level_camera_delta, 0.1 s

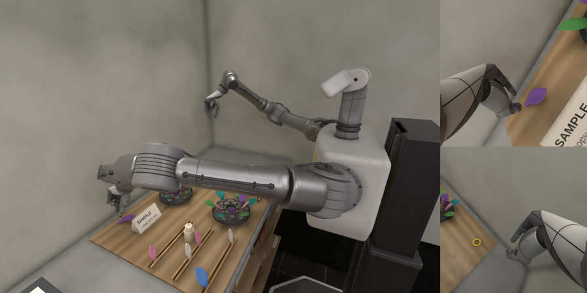R -56 312 1233, 1 100 0, -98 1 21, 10, tips 16 32 134, 17 68 135, 7 48 80, -11 44 71. L -435 573 723, -24 96 -15, 69 5 -73, 10, tips 15 -32 134, 17 -69 136, 7 -47 80, -11 -43 71. Base. Camera 641, -1 38 92, 100 3 0

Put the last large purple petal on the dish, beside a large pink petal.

R500500500500500500501t500499500i499500500m500500500r500500500 L500525499500500499499t500500500i500500500m500500500r500500500 B500500500
